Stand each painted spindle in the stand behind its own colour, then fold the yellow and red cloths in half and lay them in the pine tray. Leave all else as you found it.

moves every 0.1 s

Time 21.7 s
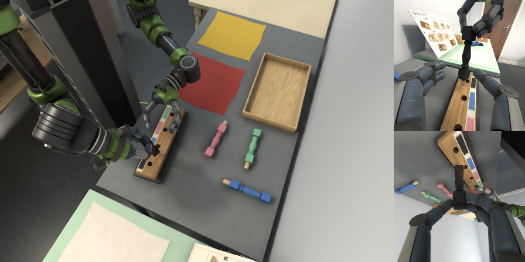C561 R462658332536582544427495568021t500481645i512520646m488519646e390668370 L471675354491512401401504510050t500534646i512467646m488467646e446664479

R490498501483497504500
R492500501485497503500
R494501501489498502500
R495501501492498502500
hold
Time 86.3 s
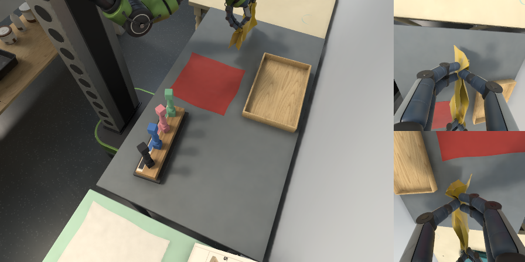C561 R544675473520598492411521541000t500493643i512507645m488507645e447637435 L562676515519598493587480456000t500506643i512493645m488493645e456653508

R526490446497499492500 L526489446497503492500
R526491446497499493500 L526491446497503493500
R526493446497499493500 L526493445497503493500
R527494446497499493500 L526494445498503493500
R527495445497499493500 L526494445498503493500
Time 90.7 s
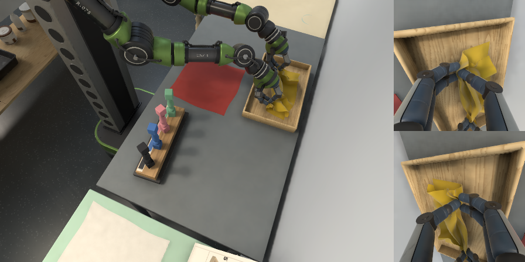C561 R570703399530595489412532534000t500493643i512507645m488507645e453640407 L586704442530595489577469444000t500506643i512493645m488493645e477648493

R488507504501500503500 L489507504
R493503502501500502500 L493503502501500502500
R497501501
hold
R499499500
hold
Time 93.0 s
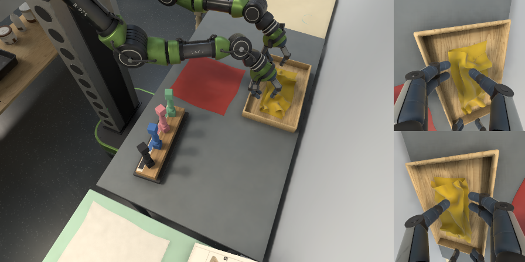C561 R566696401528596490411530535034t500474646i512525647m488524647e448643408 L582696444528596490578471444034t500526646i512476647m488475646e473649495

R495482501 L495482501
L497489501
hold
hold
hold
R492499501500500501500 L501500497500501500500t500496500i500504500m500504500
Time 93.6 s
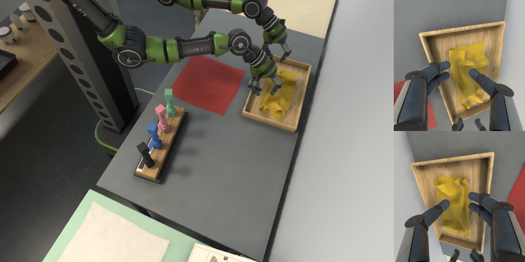C561 R565691402528596490411529535034t500474646i512525647m488524647e447643408 L581691444528596490578471444034t500526646i512476647m488475646e473649495

R482500502500501502500t500496500i500504500m500504500 L504500491501503501500t500489500i500510500m500511500
R465504504501502504500t500488500i500513500m500513500 L511501479502506501500t500496499i500503499m500503500
R450507506502503506500t500487500i500514500m500514500 L518502467503508502500t500498500i500503500m500502500
R435511507503503508500 L524508455504511503500t500499500i500501500m500501500
R427512508503503509500 L527513448504511503500t500492498i500506499m500506499
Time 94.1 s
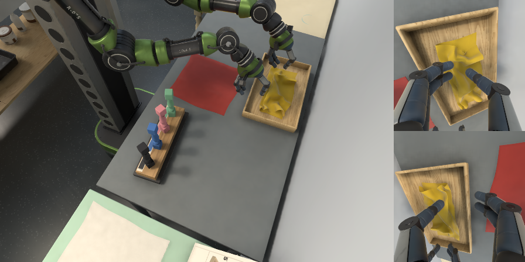C561 R553693403523597490410525537056t500463646i512536647m488536647e436648408 L585693437525596490574474438022t500520645i512481646m488481646e482645489

R422511508504502510500 L526519450504510502500t500497500i500503500m500503500
R421509509504502510500 L523523457503508502500t500498499i500502499
R421508509505501510500 L517524471502506501500t500493498i500506498m500505498
R423507509505501510500 L512522483t500499500i500501500m500501500
R432508507504501510500 L507516496t500495499i500504500m500504499
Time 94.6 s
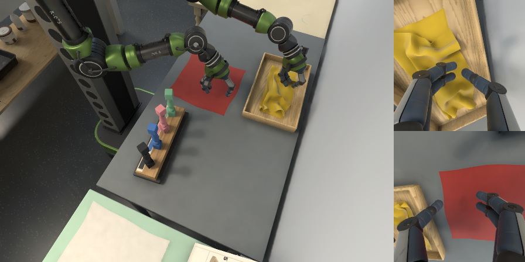C561 R517698407508600496409509541062t500460646i512539647m488539647e411653405 L596702419520598492566481428008t500512644i512488645m488487645e499633477

R443510506503501509500 L505511505t500503502i500498502m500499502
R460518504 L506505514t500498500i500502500m500502500
R475525503502500504500 L508503520t500503502i500498501m500499501
R488526502 L510500524
R495521501 L510500525
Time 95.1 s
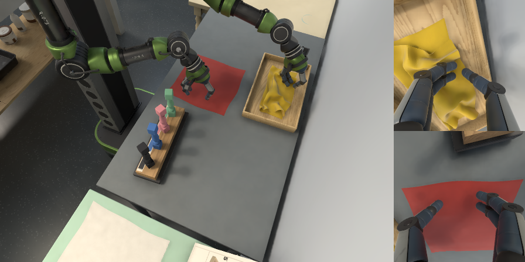C561 R501705409500600500409500542062t500460646i512539647m488539647e399653404 L599705424520598492566480427010t500514645i512487647m488487647e502631479

R498512500 L511499526i500499500
L510499525t500501500
L509498524
L506496522
L502491519
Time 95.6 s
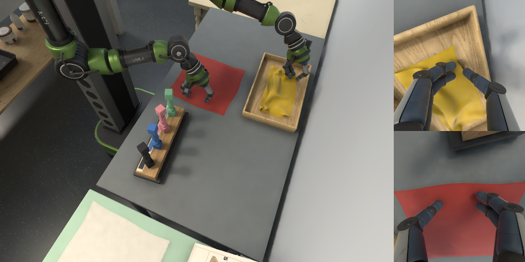C561 R501708409500600500409500542062t500460646i512539647m488539647e399653404 L604705434520598492566480427012t500515646i512486647m488486647e503632483

L497484516t500504500i500496500m500496500
L490476515t500512500i500488500m500488500
L486471514t500520500i500480500m500480500
L487476510t500521500i500479500m500478500
L492486505m500485500
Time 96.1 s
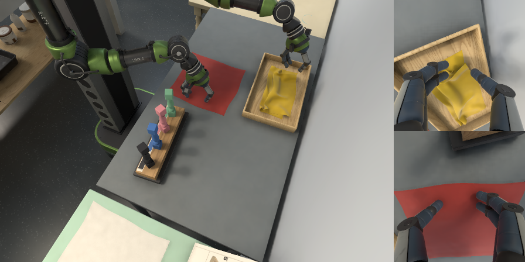C561 R501708409500600500409500542062t500460646i512539647m488539647e399653404 L601697440521597492566480428047t500533646i512469647m488469647e496637488

hold
hold
hold
hold
L497499499503504498500
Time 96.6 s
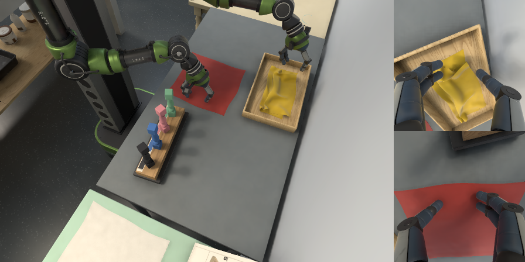C561 R501708409500600500409500542062t500460646i512539647m488539647e399653404 L600696440520598492566480427061t500540646i512462647m488462647e496638488

L495500498506509495500
L492500497511516491500
L490500497516522487500
L489499497521528483500
L488498497525532481500
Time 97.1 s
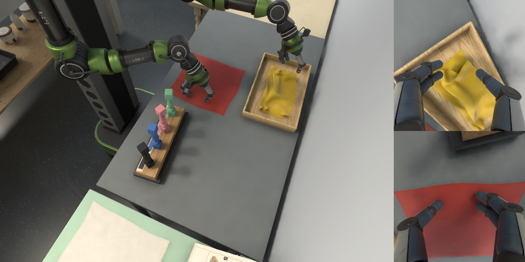C561 R501708409500600500409500542062t500460646i512539647m488539647e399653404 L598696440530595501549485414062t500540646i512461647m488462647e491640488

L488497497527534479500
L489495498527535479500
L489493500528535478500
L489492501529535478500
L488491502530534478500
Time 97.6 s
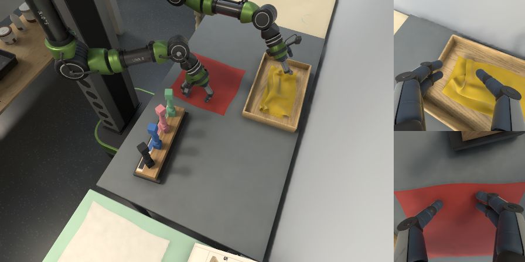C561 R501708409500600500409500542062t500460646i512539647m488539647e399653404 L594694439564576513497519402062t500540646i512461647m488462647e481645489

L488490504531534479500
L487490505532533479500
L485490506533533480500
L484490506533532480500
L483490507534532481500
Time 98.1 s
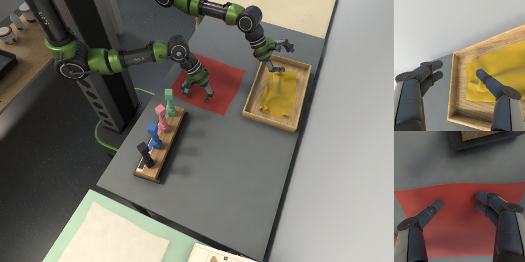C561 R501708409500600500409500542062t500460646i512539647m488539647e399653404 L589689441588548504467566432062t500540646i512461647m488462647e470650493

L481491506535532482500
L479492506535532483500
L477493504535532484500
L476495503535532485500
L474497500535533487500
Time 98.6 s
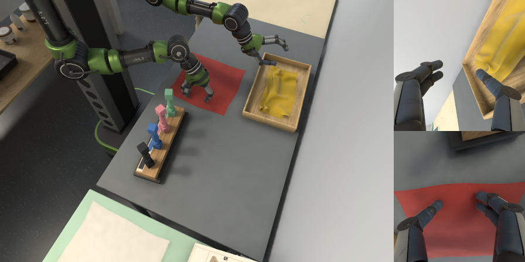C561 R501708409500600500409500542062t500460646i512539647m488539647e399653404 L582686443594530482467593484062t500540646i512461647m488462647e459652499

R499499500500500501500 L472499498535534488500
L470501495534534490500
L469503493532535491500
L467505492531535492500
L465507492530536493500
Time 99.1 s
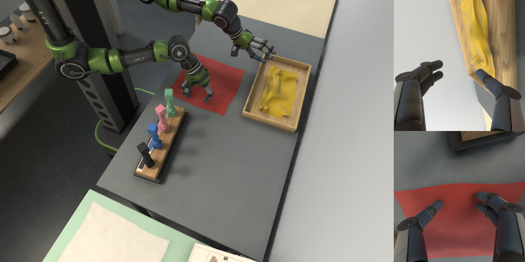C561 R501708408499600500409499542062t500460646i512539647m488539647e400653404 L568686440580534450492588547062t500540646i512461647m488462647e451653504

L463508492530537494500
L462509493529537495500
R499500501501500500500 L461511495529537495500
L460511497528538495500
L461511500527538495500
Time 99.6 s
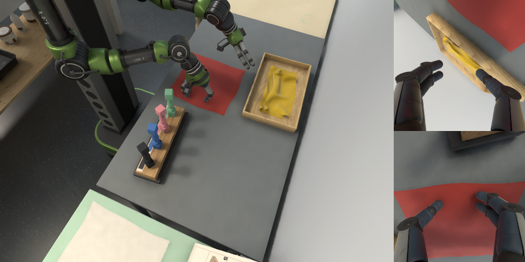C561 R501708409498600501409498542062t500460646i512539647m488539647e400653404 L552691437550554433532560573062t500540646i512461647m488462647e445653507

L461511502527538496500
L462510505526539496500
L463510507526539496500
L464509509525540496500
L466508511525540496500
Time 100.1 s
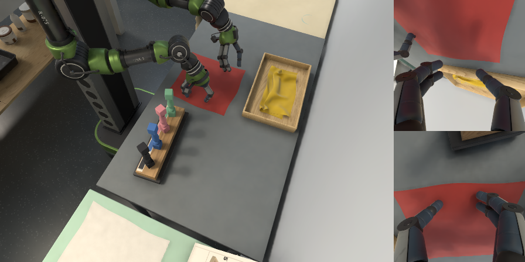C561 R500708409498600501409498542062t500460646i512539647m488539647e400653404 L536696439517578439574531560062t500540646i512461647m488462647e442653510

L469506514524540495500
L472506516524540495500
L476505517523540494500
L480503517523541493500
L484502518522541492500
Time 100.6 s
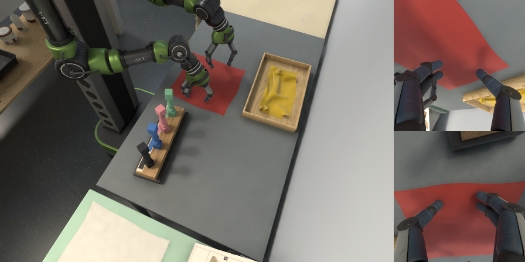C561 R500708409498600501409498542062t500460646i512539647m488539647e400653404 L524699445496594467598510515062t500540646i512461647m488462647e439653512

L488502518521540492500
L492503517520537492500
L495506514517533493500
L497513511513525494500
L499520508509517495500
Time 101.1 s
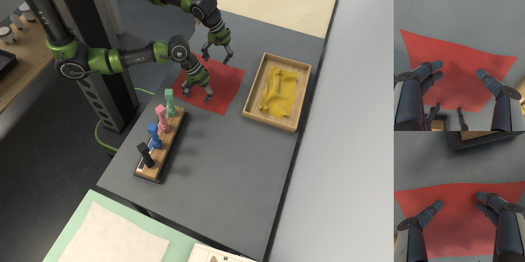C561 R500708409498600501409498542062t500460646i512539647m488539647e400653404 L521701452496600496594502466062t500540646i512461647m488462647e438653513

L499521505505510497500
L499518502
L499511501
hold
hold
